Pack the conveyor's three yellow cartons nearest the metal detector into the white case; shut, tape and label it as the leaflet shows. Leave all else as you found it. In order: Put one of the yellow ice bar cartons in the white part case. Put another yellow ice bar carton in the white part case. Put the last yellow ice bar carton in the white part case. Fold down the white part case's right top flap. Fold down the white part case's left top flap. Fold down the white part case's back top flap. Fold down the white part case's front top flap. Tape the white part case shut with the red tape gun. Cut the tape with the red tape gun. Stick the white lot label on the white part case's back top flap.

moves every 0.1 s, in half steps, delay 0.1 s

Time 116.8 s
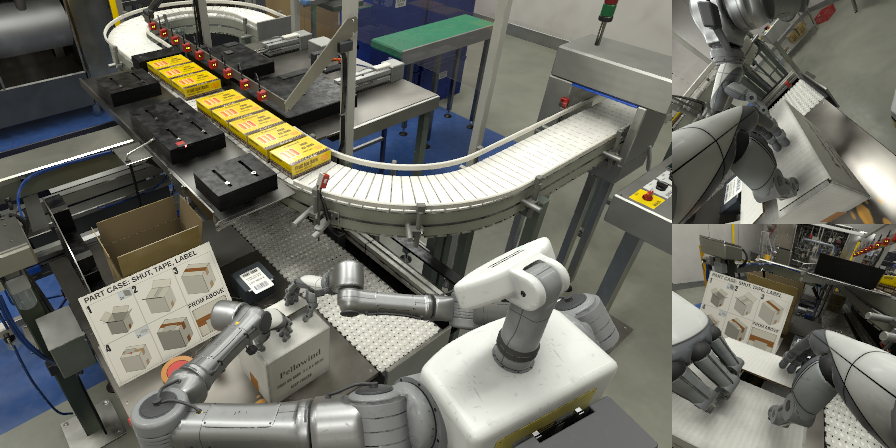C538 R472782503467593482437493577058t512513634i525588635m507588635r489590631e591758485 L457785476494599514423504436050t513482633i525417636m506416635r489415631e426714372

Rm500501500r499496501
R504508497
hold
Rr499494500
R503508499
Rr499493500 L502498496
Rr499493500 L496472494
Rr499492500 L489444490501502498500
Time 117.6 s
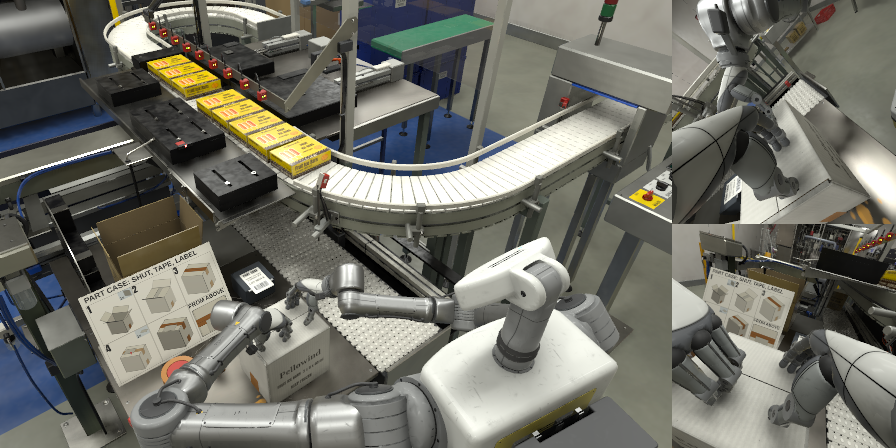C538 R473784503468593481436494577059t512513634i525588635m507589635r489591631e592759484 L457784476494599514423504436049t513482634i525417636m506416635r489415631e426713372

L489442490503510499500
L494458495502518501500
L496472500502524501500
L495478502504528502500
Rt500499501 L496480503504530500500
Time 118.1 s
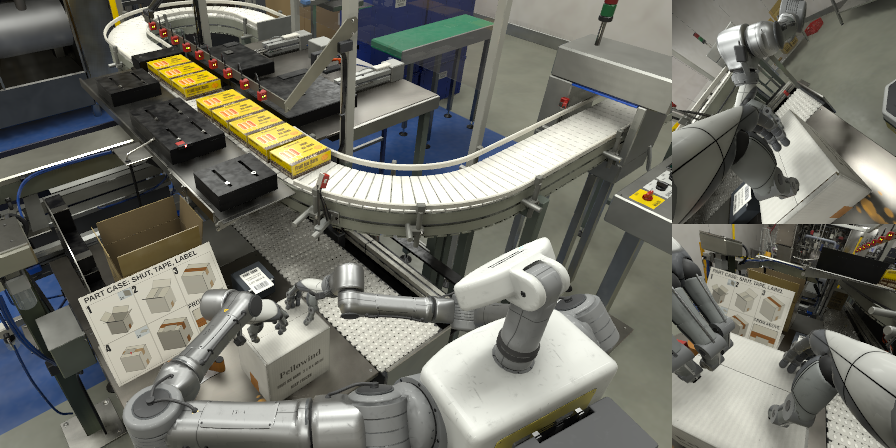C538 R473784503468593481436494577059t513513634i525588635m507589635r489588631e592759484 L455773475496599516416505446050t513482634i525417636m506416635r489415631e425708370

Rr499496500 L496482503504532500500e502500523
L496484503504532500500
Rr499497500 L496486503504532502500
Rt500499500 L496488503505534503500
L496490503505534503500
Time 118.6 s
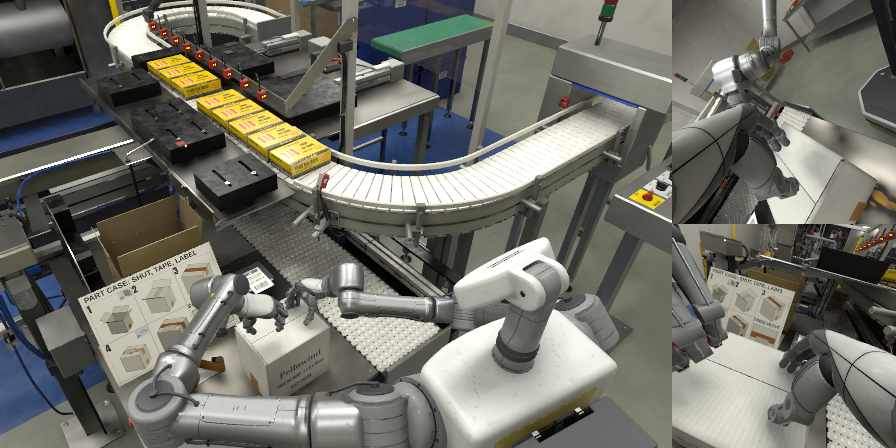C538 R473784503468593480436494577058t512513635i525588635m507589635r489588631e592759484 L453769476501598522404507474050t513482634i525417636m506416635r489415631e425708375

Rr499498500 L497490505504534502500
L497490505504534502500
L498490504504534502500
Rt500499499 L496490503505534503500
Rt500498499r499499501 L497490505506534501500
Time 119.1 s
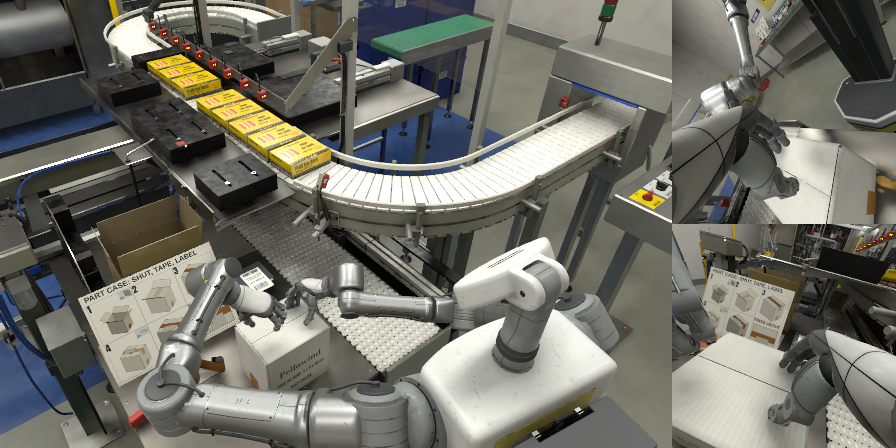C538 R473784503468593480436494577058t512514634i525588635m507589635r489588631e592759484 L452766477507596526400506506050t513482634i525417636m506416635r489415631e427710383

L497490505505534503500e510498543
L497490505505536503500e510496541
L496490504504536502500e512498542
L497492505504534502500
Rr499500500 L497492505505534503500
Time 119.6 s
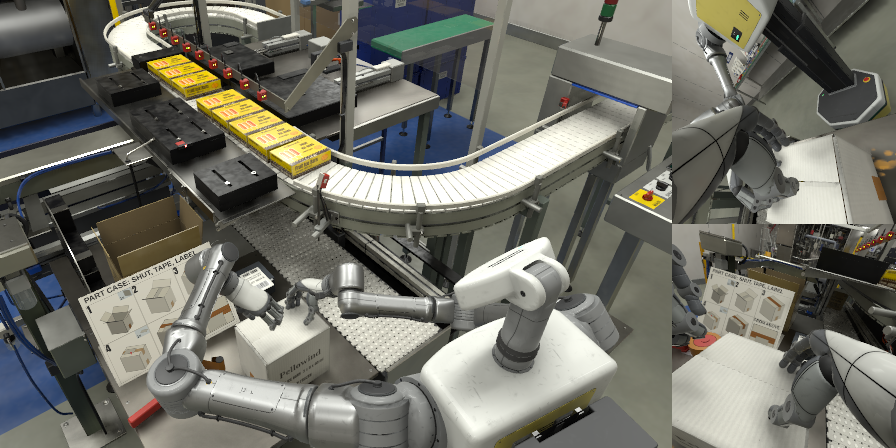C538 R473784503468593481436494577059t513513633i525588635m507589635r489588632e592759484 L451764478516595528408504539050t513482634i525417636m506416635r489415631e429710392

Rt500498501 L497490505505532503500
L498492504504528502500
L501494503503520504500
L502496501501508503500
Rr499501501 L503498499
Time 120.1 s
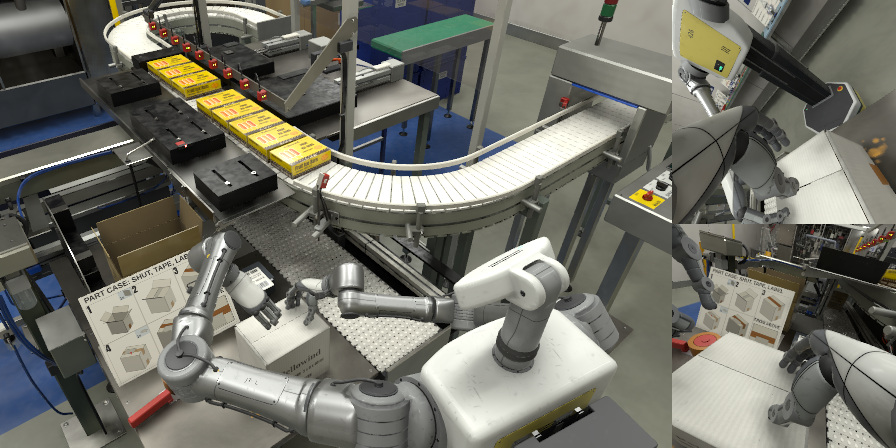C538 R473784503468593480436494577059t512513634i525588635m507589635r489588631e592759484 L450762479522594527422500563050t513482634i525417636m506416635r489415631e431710400

L503500499500500500500
hold
L503498499
Rr499502500
hold
R504510500 B500501500
R506510501t500497500 B500502500
R508510502 B501503500
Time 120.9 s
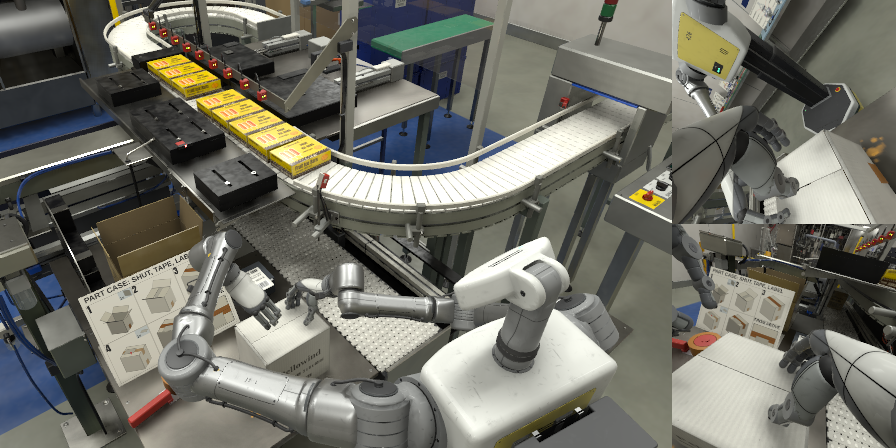C538 R473784503468593480436494577058t513514634i525588635m507589635r489589631e592759484 L450762479522594527423500563050t513482634i525417636m506416635r489415631e431710400

R511510501r499502501 B501504500
R510510503t499496500 B500504500
R513508502 B500505500
R515510501r499503501 B501505500
R514510503 B501506500
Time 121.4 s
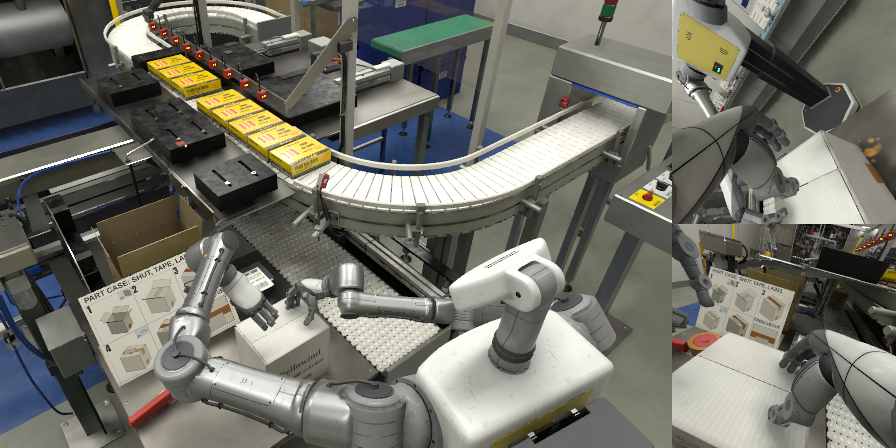C538 R473784503468593480436494577059t512513634i525588635m507589635r489589631e592759484 L448762478522594527423500563050t513482634i525417636m506416635r489415631e429710399

R515510505 B501507500
R517510506 B502508500
R520510505 B502508500
R520510505 B501509500
R521510506 B501510500
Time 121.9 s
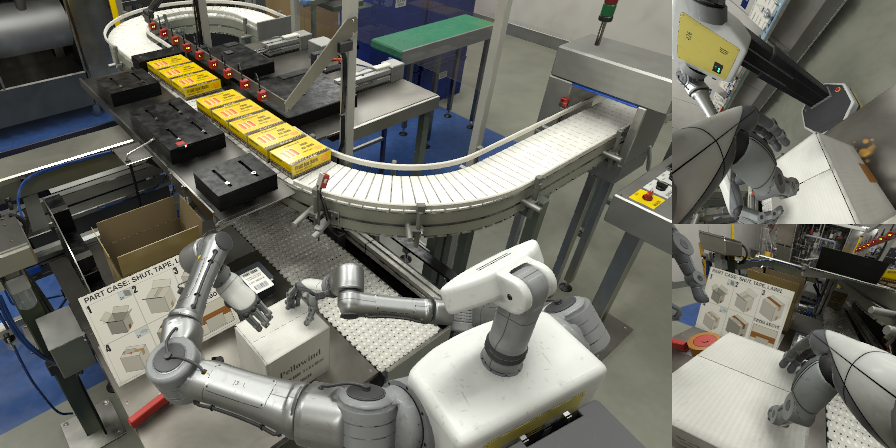C538 R473784503468593481437494577060t512512634i525588635m507589635r489589631e592760483 L444762477522594527423500563050t513482634i525417636m506416635r489415631e426710398

R523510507 B502510500
R523510507e521500508 B502511500
R525510508 B502512500
R525510508t500498500r499503500 B502512500
R527510509 B502512500
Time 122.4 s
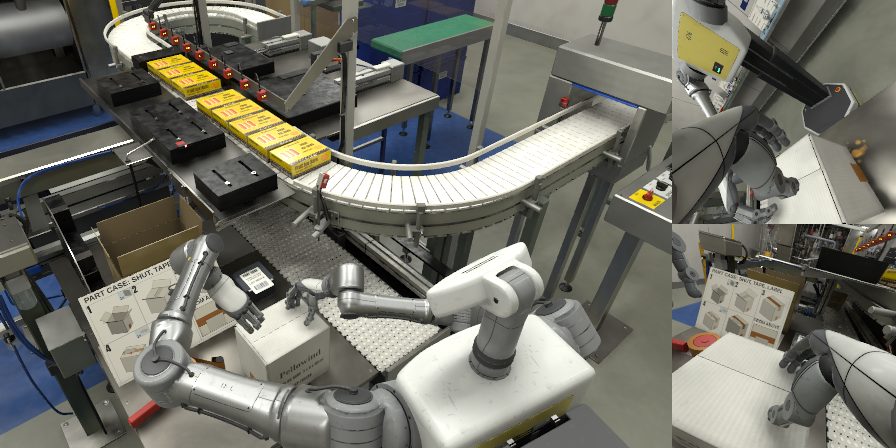C538 R473784503468593481437494577060t512512634i525588635m507589635r489589631e591761483 L438762475522594527423500563050t513482634i525417636m506416635r489415631e420710396

R529510508 B502513500
R529510508 B502514500
R529508510r499503501 B502514500
R530508511 B502514500
R531508509t500499500 B502515501
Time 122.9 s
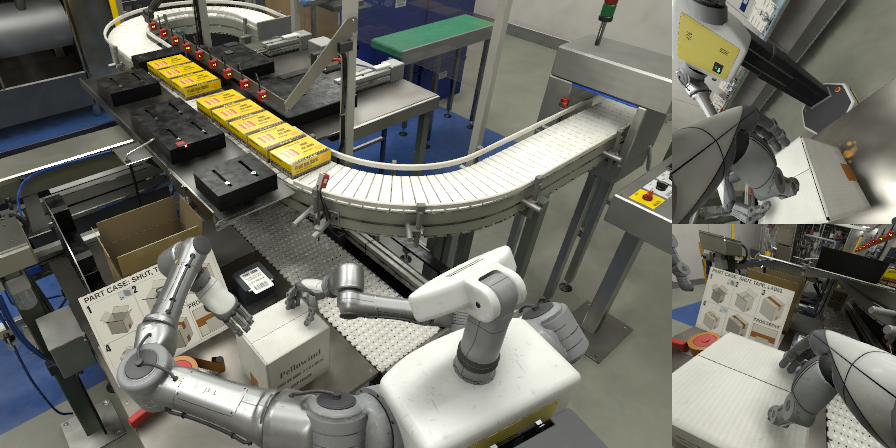C538 R473784503468593480437494577059t512513634i525588635m507589635r489589631e591762482 L432762473522594527423500563050t513482634i525417636m506416635r489415631e413710394

R533510510 B502515501
R531510509 B503515500
R533510510 B503516500
R532510512 B502517500
R532510512 B502517500
